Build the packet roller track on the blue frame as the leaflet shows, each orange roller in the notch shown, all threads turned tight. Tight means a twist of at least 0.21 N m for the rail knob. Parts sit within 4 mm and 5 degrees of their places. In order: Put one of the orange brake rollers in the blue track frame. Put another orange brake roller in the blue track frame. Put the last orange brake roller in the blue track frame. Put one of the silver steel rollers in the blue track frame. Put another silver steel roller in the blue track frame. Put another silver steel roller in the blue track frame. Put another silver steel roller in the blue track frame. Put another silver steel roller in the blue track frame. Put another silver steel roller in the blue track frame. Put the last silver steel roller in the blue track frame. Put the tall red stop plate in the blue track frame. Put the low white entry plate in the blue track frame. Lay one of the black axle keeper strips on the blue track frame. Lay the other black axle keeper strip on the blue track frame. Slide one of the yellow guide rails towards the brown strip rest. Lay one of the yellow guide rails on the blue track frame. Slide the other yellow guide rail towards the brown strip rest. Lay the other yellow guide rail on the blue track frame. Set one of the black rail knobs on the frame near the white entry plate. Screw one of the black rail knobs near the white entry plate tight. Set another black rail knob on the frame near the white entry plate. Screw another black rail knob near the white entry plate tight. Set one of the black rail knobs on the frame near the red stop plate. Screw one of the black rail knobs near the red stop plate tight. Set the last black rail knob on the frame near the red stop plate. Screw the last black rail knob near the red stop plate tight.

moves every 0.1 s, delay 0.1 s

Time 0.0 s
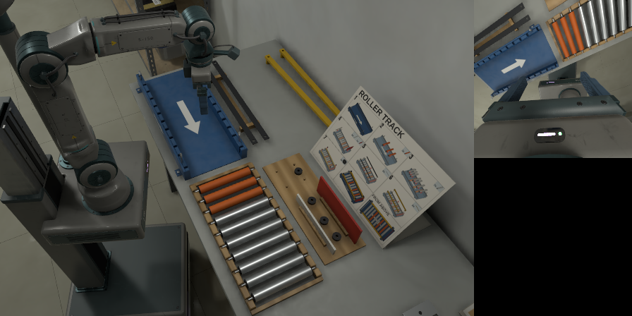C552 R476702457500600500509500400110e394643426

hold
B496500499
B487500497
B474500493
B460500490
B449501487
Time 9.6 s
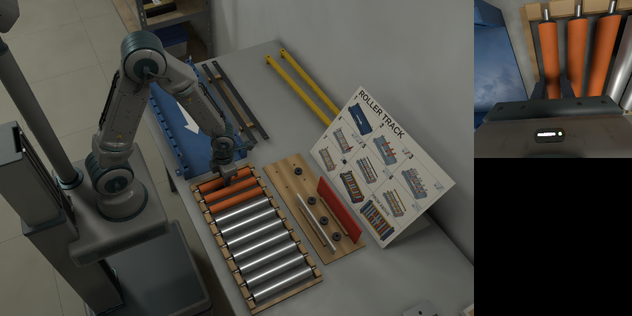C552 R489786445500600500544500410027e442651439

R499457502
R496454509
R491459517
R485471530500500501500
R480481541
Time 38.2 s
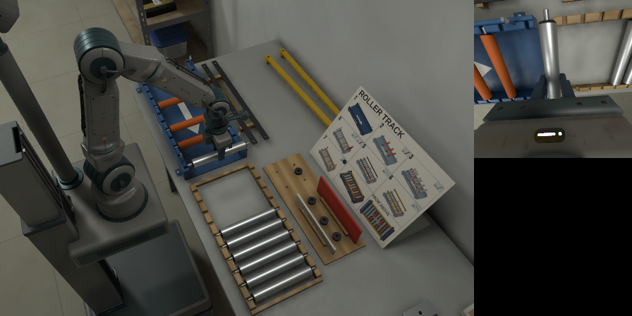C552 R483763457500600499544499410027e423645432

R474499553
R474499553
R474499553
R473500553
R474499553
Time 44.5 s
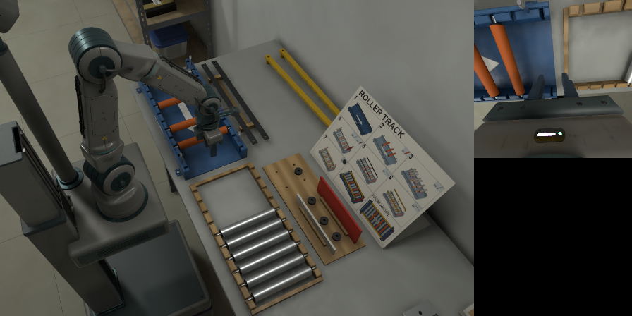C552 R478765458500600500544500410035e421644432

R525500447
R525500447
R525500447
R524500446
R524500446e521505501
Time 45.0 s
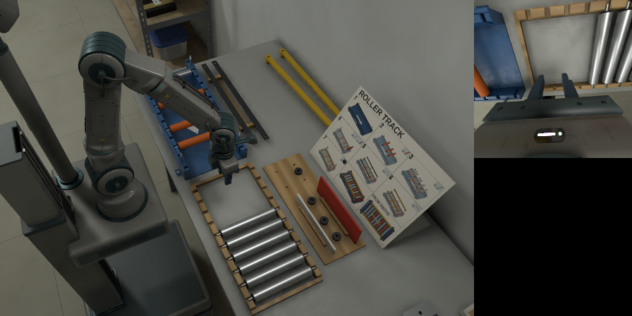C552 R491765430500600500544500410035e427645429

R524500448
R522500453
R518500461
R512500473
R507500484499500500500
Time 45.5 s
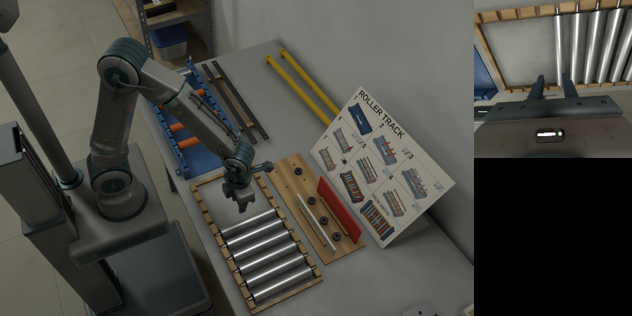C552 R502765406500600500544500410035e439648427

R504500492
R502500497
hold
hold
hold
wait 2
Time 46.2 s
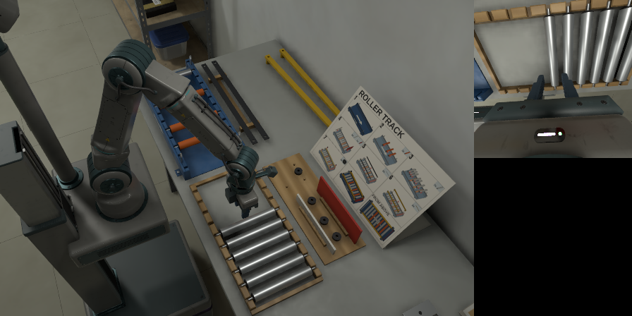C552 R503765404500600499544500410035e440649427

R503507501
R507515503
R511527504
R512534505
R509537504
R505535503
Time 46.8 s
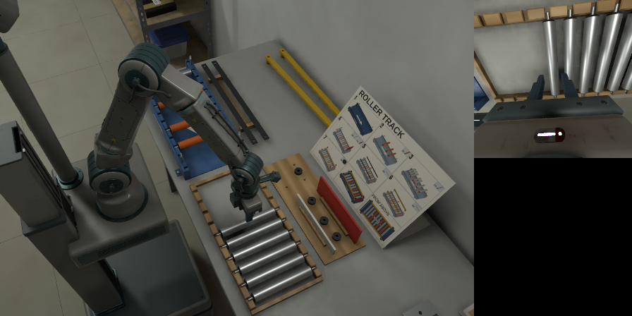C552 R506775405499600499544500410035e450653429

R502528501
R501521500
R500512500
hold
hold
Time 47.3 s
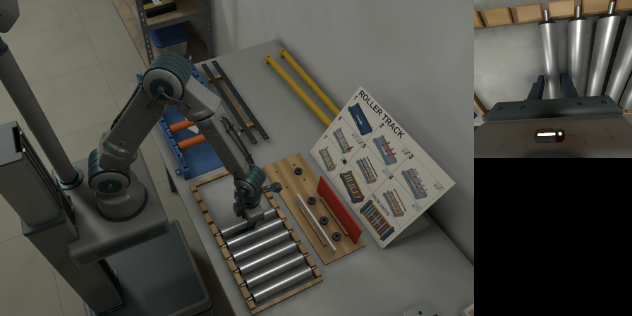C552 R508788406499600499544500410035e460659429

R500499500500500500479
hold
hold
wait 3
R500491500
R500481500
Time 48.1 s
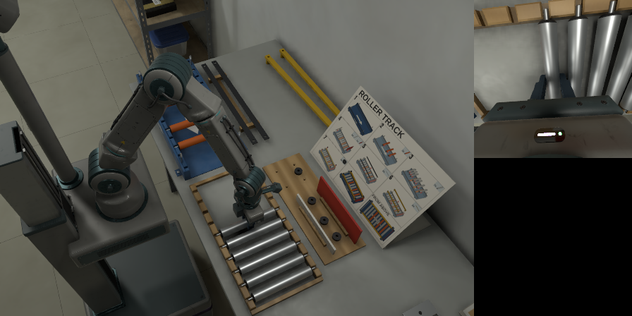C552 R508788406500600499544500410027e460659429

R499467501
R498457502
R495454510
R491459518
R485471530
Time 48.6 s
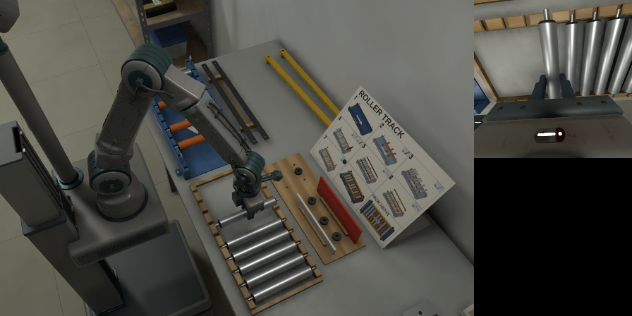C552 R507772407500600499544500410027e447652429

R481482541500500500500
R476492549
R475497552
R474500553
R474500553
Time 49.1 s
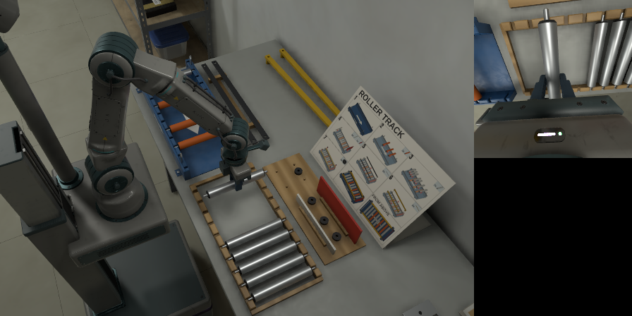C552 R497763428500600499544499410027e431646430

R473499553
R474499553
R474499553
R474500553
R473499553
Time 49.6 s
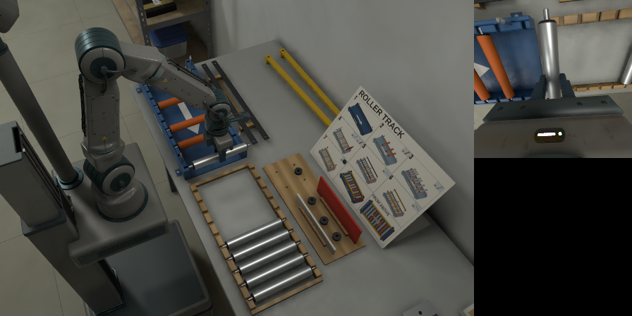C552 R484763455500600499544499410027e423645432

R474499553
R474499553
R474500553
R474500553e497504522
R474499553
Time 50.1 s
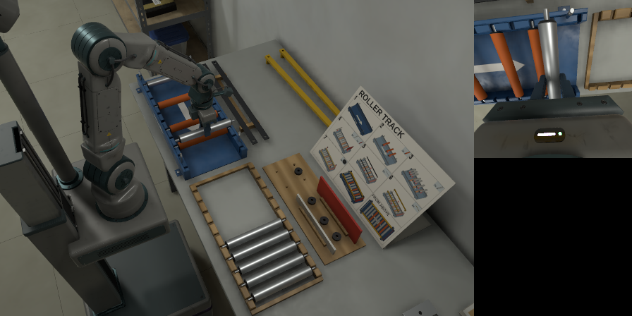C552 R471763482500600499544499410027e422645439

R474499553
R474499552
R475500553
R474499553
R474499553
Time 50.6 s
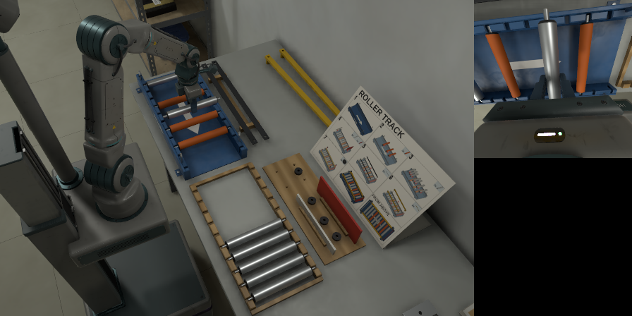C552 R458763510500600499544499410027e421649452

R474499553
R474500553
R474500552
R474499552
R475500550
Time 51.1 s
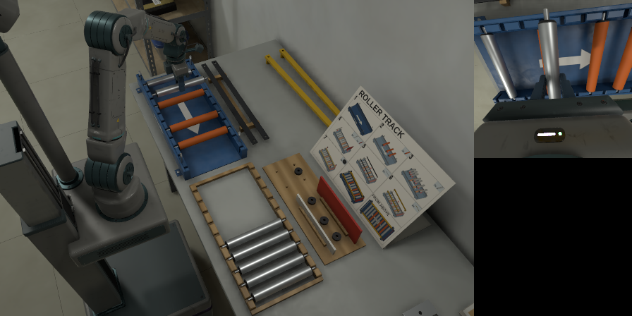C552 R445764537500600499544499410027e419656468

R479504542
R484511532501500500500
R491522520
R495531510e497515519
R498533503
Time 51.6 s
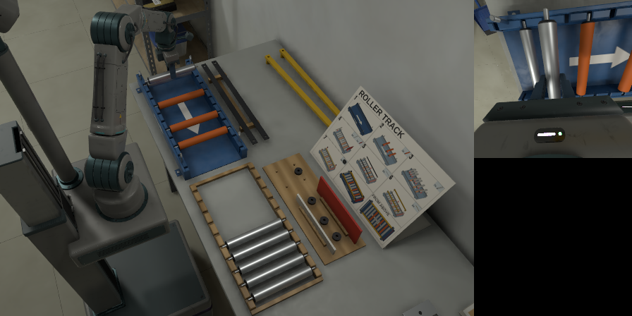C552 R435768556501600499544499410027e416665482

R499528500
R501520499
R501513499
R501507500
R500504500
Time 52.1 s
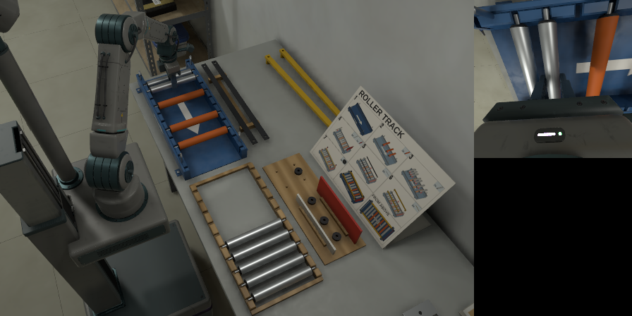C552 R435782557500600500544500410027e416671488

hold
hold
hold
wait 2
R501500500500500500510
R501500500500500500508
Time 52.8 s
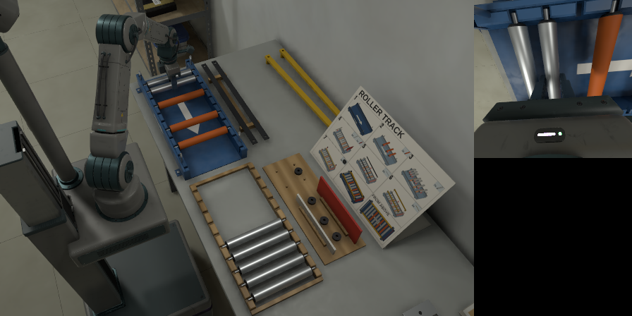C552 R435783557501600500544499410027e416671489

hold
hold
R500495499
R500487499
R500476498
R502467495
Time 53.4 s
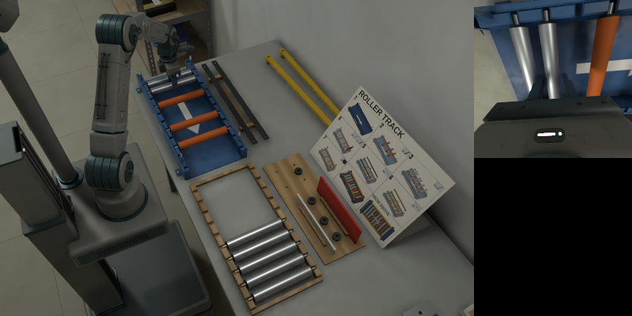C552 R435780557501600500544500410035e416670488

R506465488
R510471478
R515482466
R520492456
R524498449
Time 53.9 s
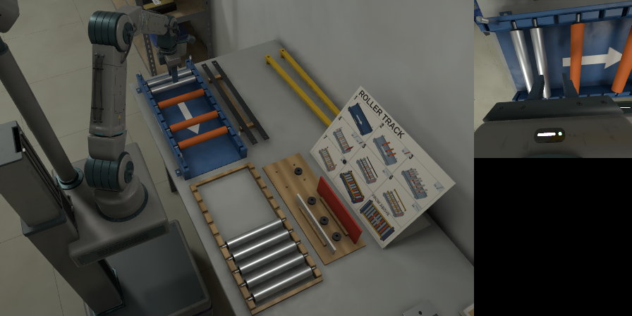C552 R438766549501600500544500410035e417661477

R524500447
R524500446
R524500446
R525499446
R525499447
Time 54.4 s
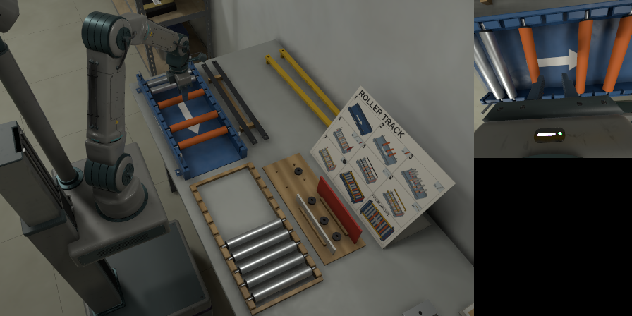C552 R450766522500600500544500410035e420652460

R525500446
R525500446
R524500446
R524500447
R524500447
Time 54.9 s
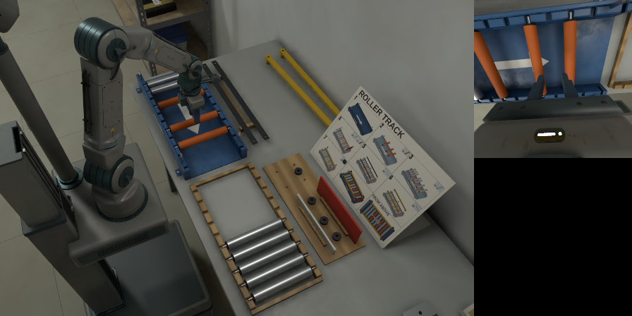C552 R463765494500600500544500410035e421647445

R525500447
R525500446
R524500446
R524500447
R524500447
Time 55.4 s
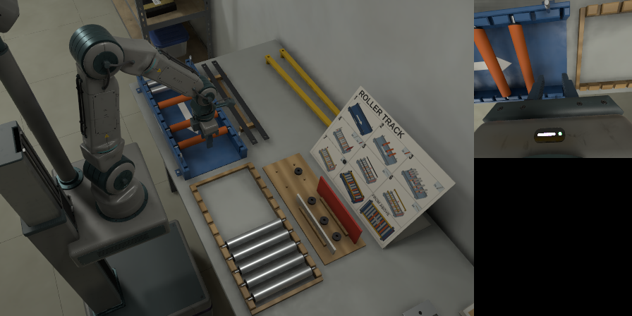C552 R475765467500600500544500410035e421645434

R525500447
R525500446
R525500446
R525500446
R525500447
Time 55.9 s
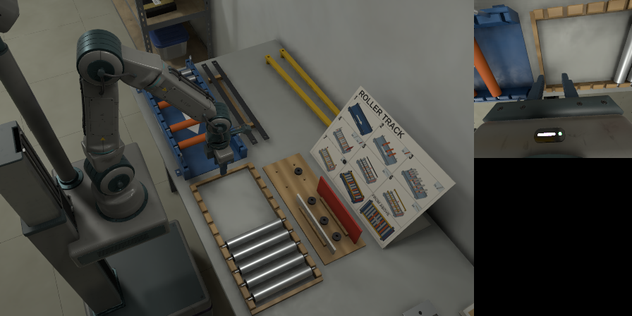C552 R487765440500600500544500410035e425645430

R525500447
R524500447e523506501
R524500447
R524500449
R522500451
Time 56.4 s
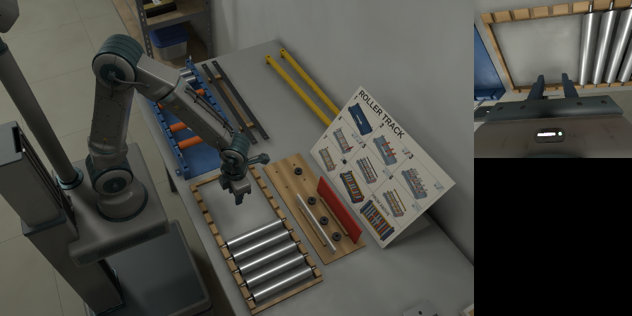C552 R501765410500600500544500410035e439648428

R518500460
R513500473
R507500485
R503500492
hold
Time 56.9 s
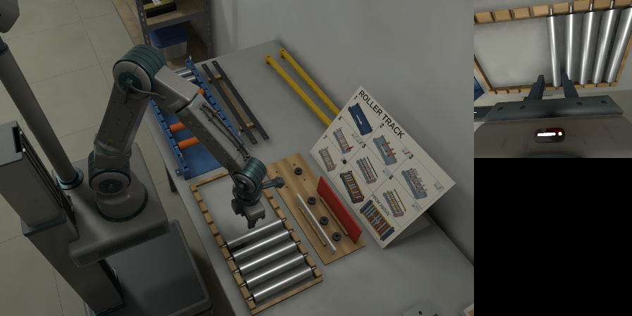C552 R507765395499600500544500410035e446651426

R501500499
hold
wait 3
R503507502
R507515503
R510526504
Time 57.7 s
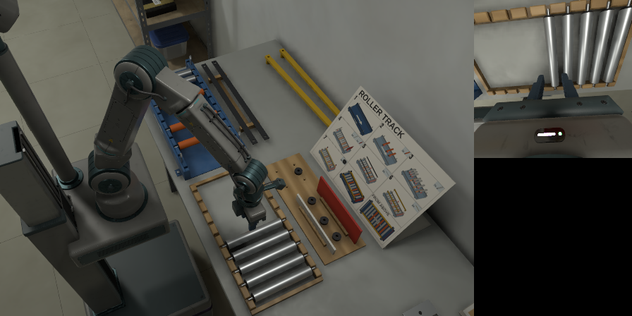C552 R508767394500600500544500410035e449652426

R511534505
R508537504
R505535503
R502529501
R501522501
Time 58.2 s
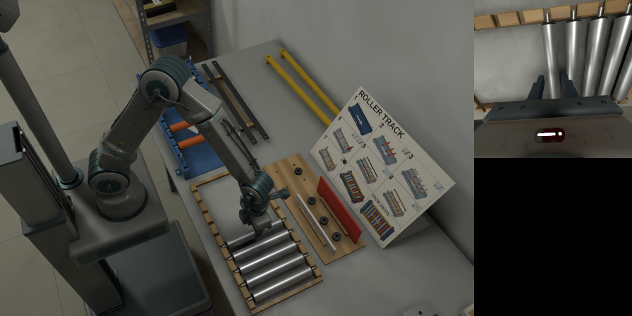C552 R512782396499600499544500410035e460659426

R500512499
hold
hold
R500499500500500500479
hold
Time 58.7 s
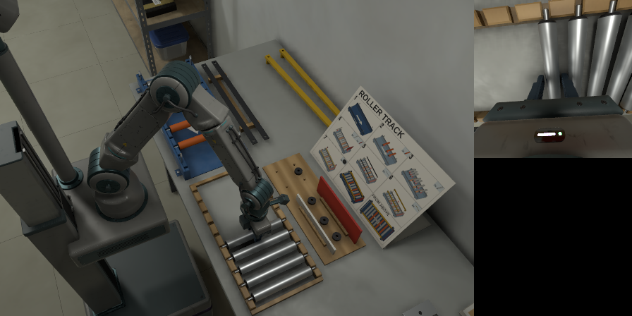C552 R512788396500600499544500410035e464661425

R500500500
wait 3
R500491500
R500481500
R500467501
R498457503
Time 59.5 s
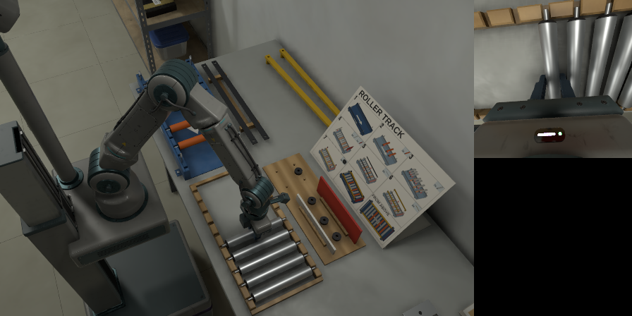C552 R513785396500600499544500410027e462660426

R495454509
R491459518
R485471531
R480482541
R476492549
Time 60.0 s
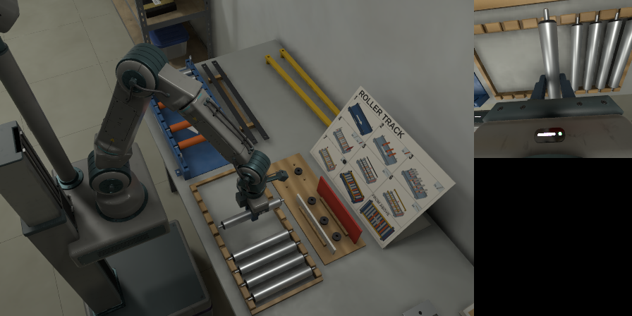C552 R508765405500600499544499410027e442649429

R475497552500500500500
R474500553
R474499553
R474499553
R474499553
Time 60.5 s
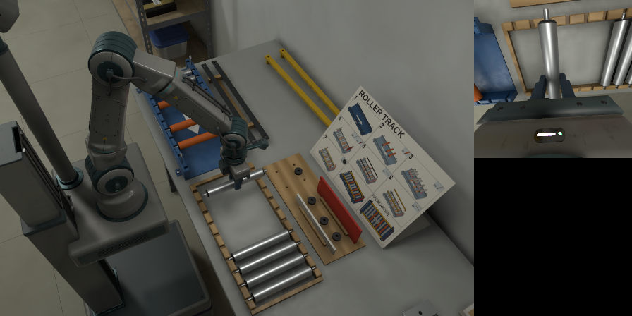C552 R497763429500600499544499410027e430646431

R474500553
R474500553
R474499553
R473499553
R473499553
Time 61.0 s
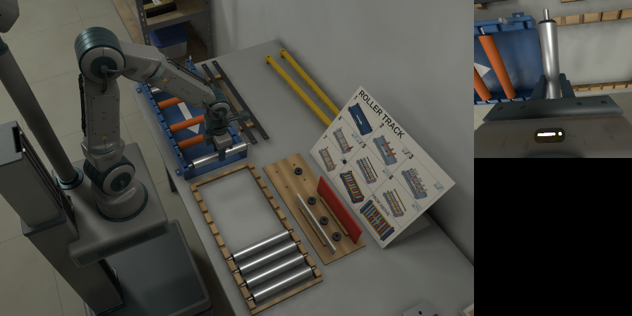C552 R484763456501600499544499410027e423645433

R474499553
R474499553e496503518
R474500553
R474500553
R475499552
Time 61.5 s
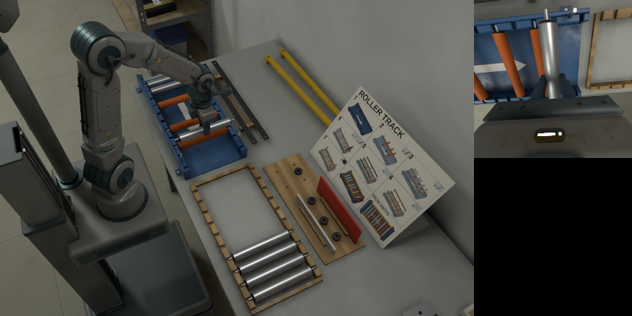C552 R470763484501600499544499410027e421646440

R475499553501500500500
R474499553
R474500553
R474499553
R474499553
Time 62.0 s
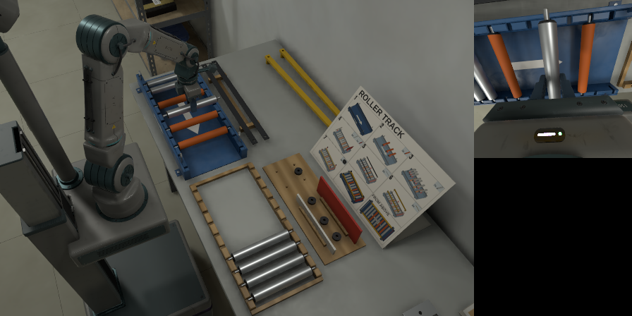C552 R457763511501600499544499410027e420649453

R474499553
R474499552
R475500550e491516531
R479505542
R484511532
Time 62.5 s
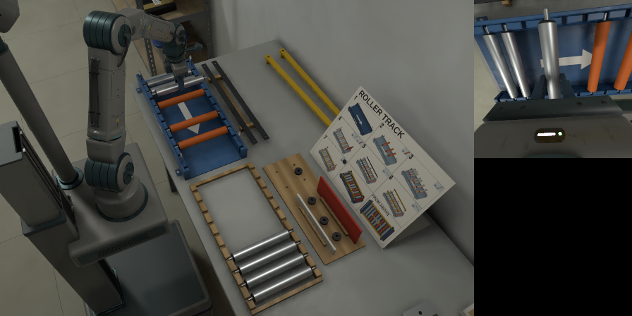C552 R444763537501600499544499410027e418656469

R491522519
R495531510
R498533503
R500528501
R501520500
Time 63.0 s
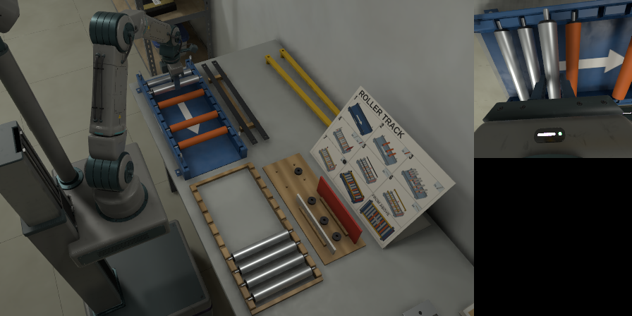C552 R439777547501600499544499410027e417665481

R500514499
R500507499
R500504500
hold
hold
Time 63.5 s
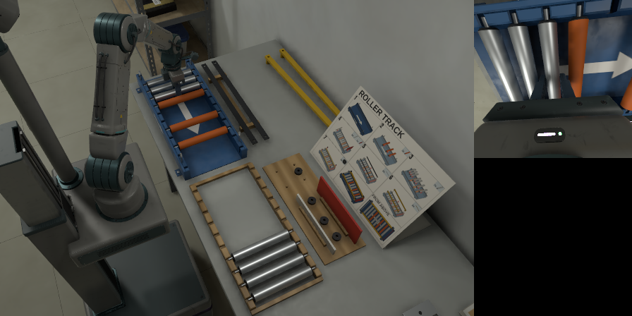C552 R440782547501600500544499410027e418666483

hold
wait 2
R500500500500500500510
R500500500500500500508
hold
hold
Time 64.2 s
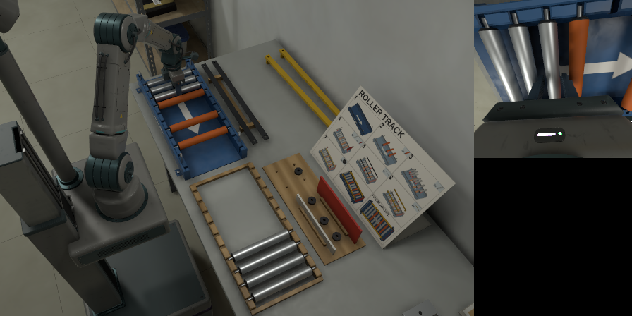C552 R440782547501600500544499410035e417667484

R500495499
R500487499
R501477498
R502467495
R505465488
R510471478
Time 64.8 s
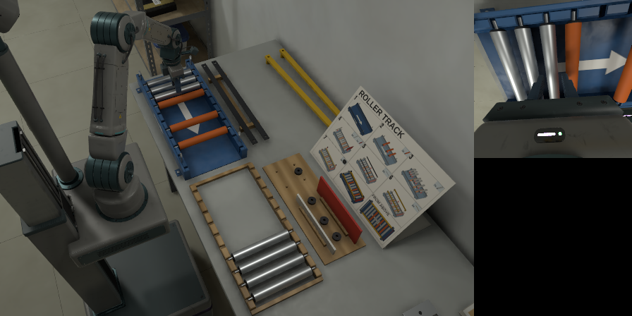C552 R440774547501600500544499410035e417663479

R516482466
R521491456
R523497449
R524500447
R525500446
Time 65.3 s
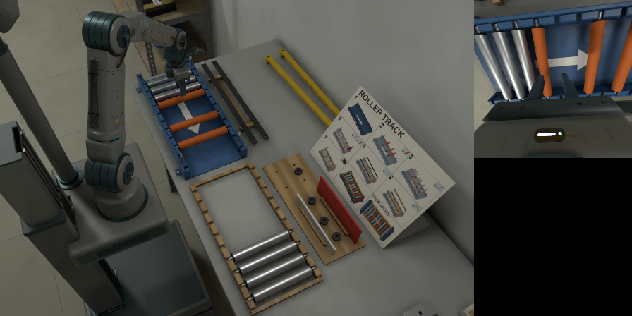C552 R448765529501600500544500410035e419654464

R525500446
R524500446
R524500447
R524500446
R525500446
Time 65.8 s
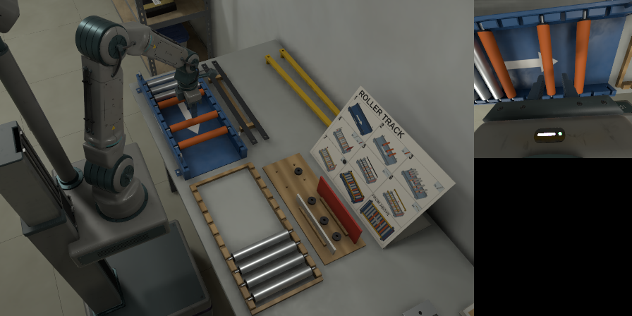C552 R460765501501600500544500410035e421648448

R524500447
R525500447
R525500447
R524500446
R524500446
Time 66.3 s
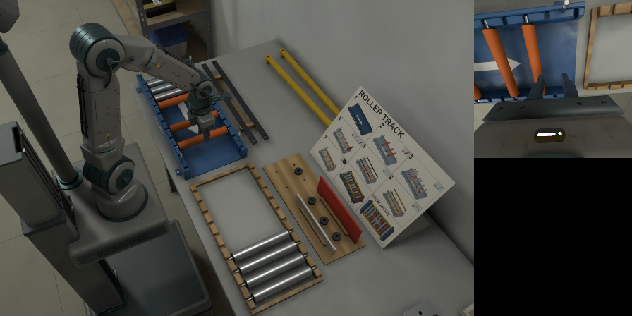C552 R474765471500600500544500410035e421645435

R524500446
R525500447
R525500447
R525500447
R524500446
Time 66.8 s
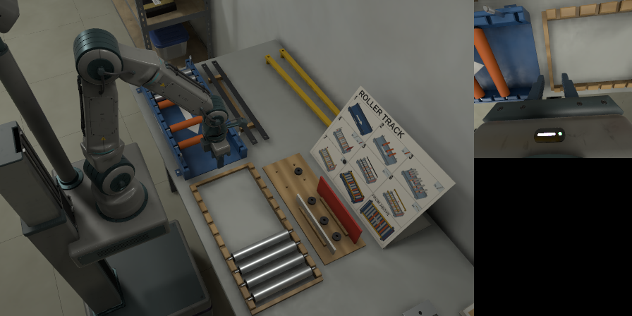C552 R485765446500600500544500410035e424645430

R524500446
R525500447
R525500447e524506502
R525500446
R524500446499500500500
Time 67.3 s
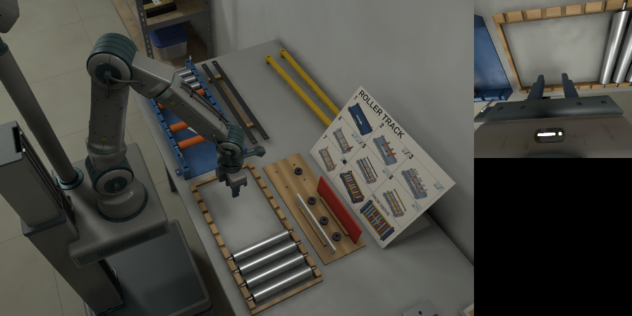C552 R497765419500600500544500410035e433647429

R524500446
R523500449
R522500452
R518500461
R513500472
